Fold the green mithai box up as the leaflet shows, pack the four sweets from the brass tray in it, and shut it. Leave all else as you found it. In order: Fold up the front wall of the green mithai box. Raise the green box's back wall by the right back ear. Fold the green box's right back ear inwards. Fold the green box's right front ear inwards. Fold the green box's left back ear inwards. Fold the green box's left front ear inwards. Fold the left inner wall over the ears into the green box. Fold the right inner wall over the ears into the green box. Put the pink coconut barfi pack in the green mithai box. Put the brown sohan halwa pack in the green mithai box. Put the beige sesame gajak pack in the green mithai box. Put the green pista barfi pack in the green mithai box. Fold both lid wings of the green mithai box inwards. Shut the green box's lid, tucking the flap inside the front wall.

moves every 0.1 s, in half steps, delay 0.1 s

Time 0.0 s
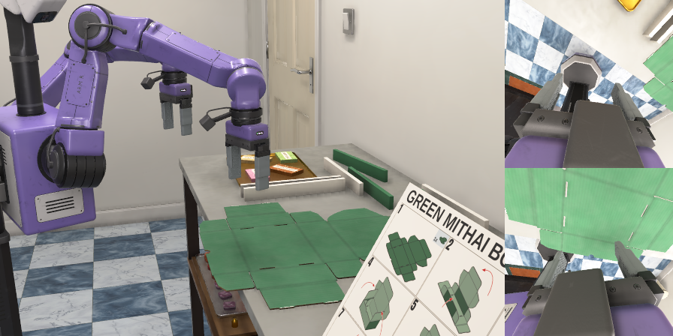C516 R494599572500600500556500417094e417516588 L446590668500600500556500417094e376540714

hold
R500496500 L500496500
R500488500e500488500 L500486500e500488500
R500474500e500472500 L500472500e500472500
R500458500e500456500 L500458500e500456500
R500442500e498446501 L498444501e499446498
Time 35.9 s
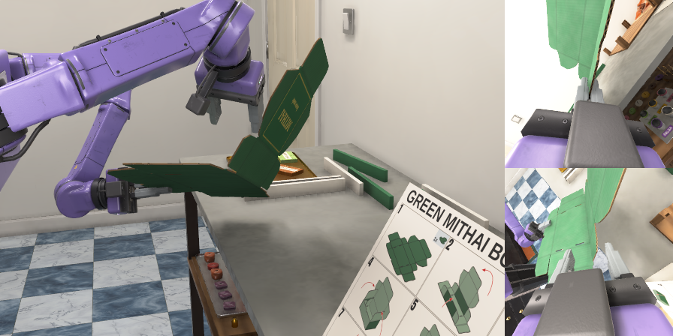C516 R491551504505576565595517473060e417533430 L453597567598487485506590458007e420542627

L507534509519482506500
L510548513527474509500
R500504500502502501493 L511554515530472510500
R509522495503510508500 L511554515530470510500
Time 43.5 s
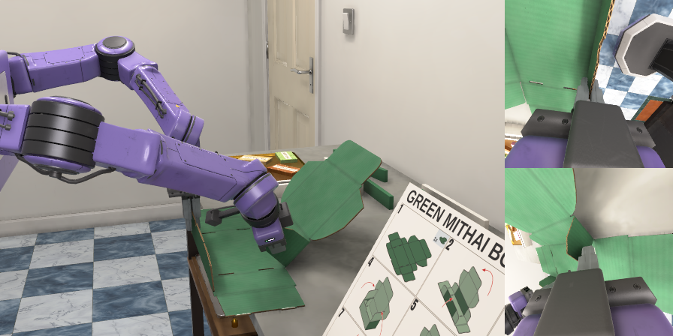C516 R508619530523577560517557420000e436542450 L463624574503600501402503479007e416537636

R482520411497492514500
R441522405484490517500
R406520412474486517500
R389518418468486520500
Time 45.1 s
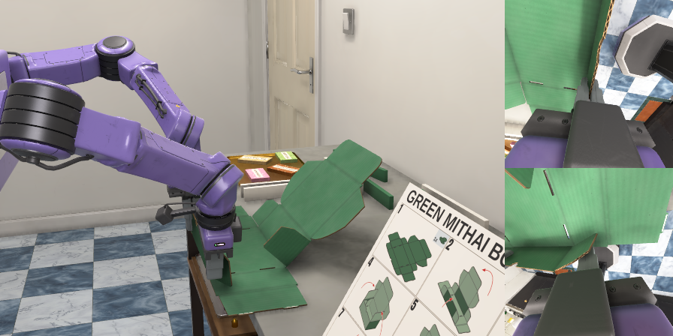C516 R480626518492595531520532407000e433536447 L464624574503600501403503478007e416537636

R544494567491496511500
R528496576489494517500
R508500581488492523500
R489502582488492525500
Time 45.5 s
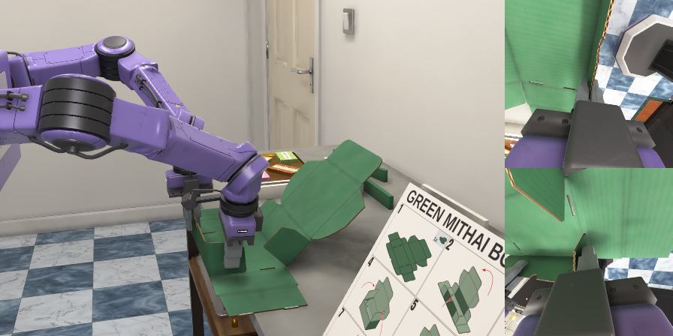C516 R486625529484595525520528406000e441537462 L463624574503600501403503478007e416536636

R469502576488492525500
R458504567488494519500e519512570
R464502546492496514500
R477502525
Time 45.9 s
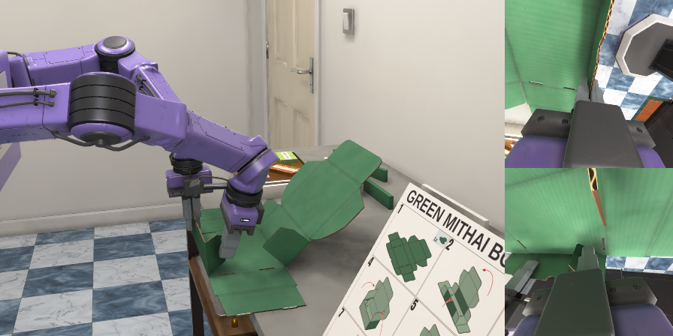C516 R481625540472594518521525405000e444539474 L463624574503600501402503479007e416537636

R489502511499500504500
hold
hold
R503500497501500498500
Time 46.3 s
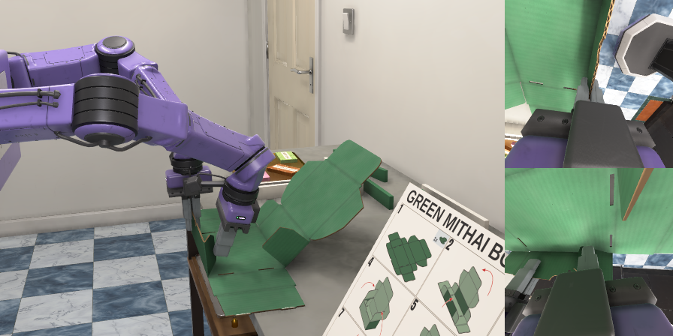C516 R479626541470594518520524405000e445539475 L463624574503600501402503479007e416537636

R518498483504502495500
R533498466506504490500
R541498447509506484500
R535498434511506478500
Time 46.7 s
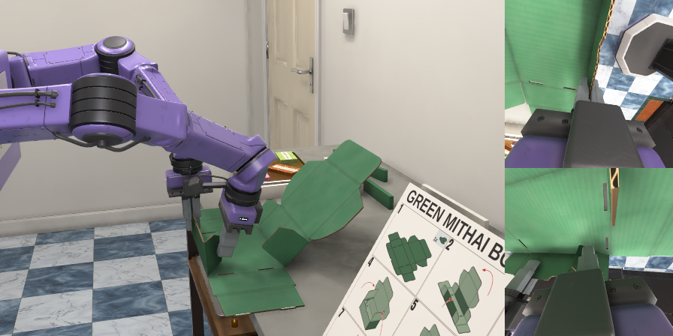C516 R483625537475595521520526405000e444538471 L463624574503600500402503479007e416537636

R523498427512506475500
R508498426512506475500e462488401
R493498426511508478500e459492404
R485500431509506482500
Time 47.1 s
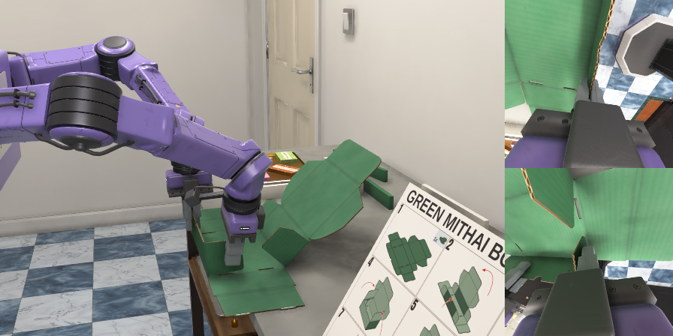C516 R485625526488595527520529406000e439536457 L463624574503600500402503479007e416537636

R485500451507504488500
R490500472
hold
hold
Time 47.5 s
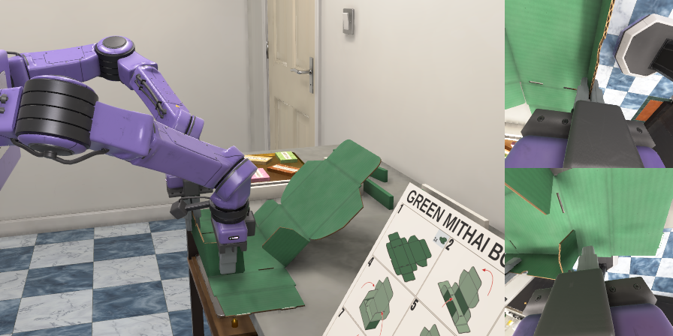C516 R483625520494595530520531407000e435536449 L463624574503600501402503479007e416537636

hold
hold
R490460498498498499500
R480424501499490497510
R471408512501466487508e474466472
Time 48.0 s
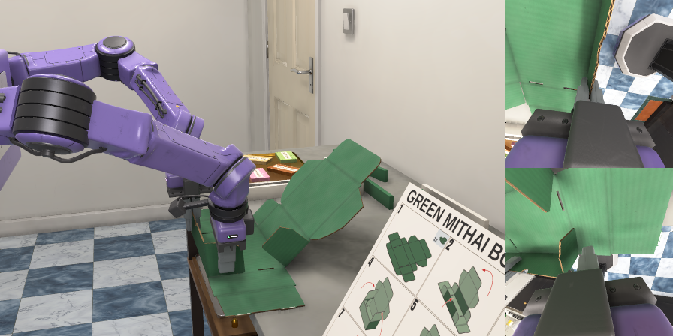C516 R483623519494595530520531407000e434535449 L463624574503600500402503479007e416537636

R466422525501436477504e480476479
R468450537502412468500e491492490
R471474544502400464507e502504501
R476492549502394462500e508512507
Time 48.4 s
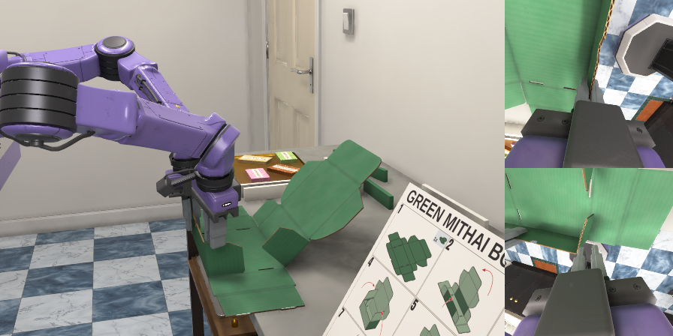C516 R477611524496596529559525423020e431531445 L463624574503600501402503479007e416537636

R475502550502392462506e511514511
R477506551502392462500e514518514
R477508551502392462505e514520514
R478516554503396465500e518526520
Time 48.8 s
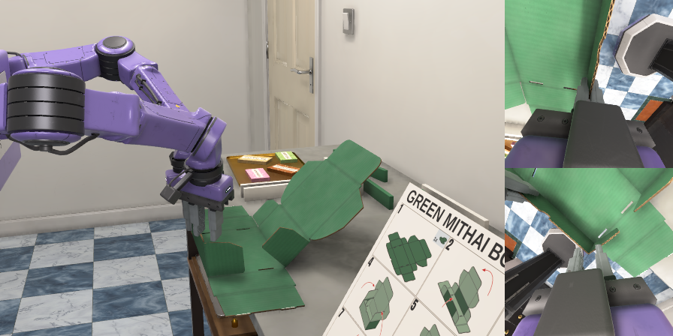C516 R474611532499596529595510470031e433533447 L463624574503600500402503479007e416537636

R480528555503402467500
R484542550502424475500
R492554542502446484495
R495564535500470494500
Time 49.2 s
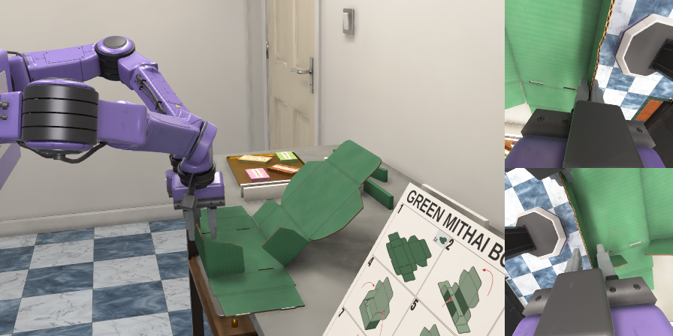C516 R471616540500596529599495515026e436537452 L463624574503600500402503479007e416536636

R500566528
R501550518
R503528510500498500474
hold
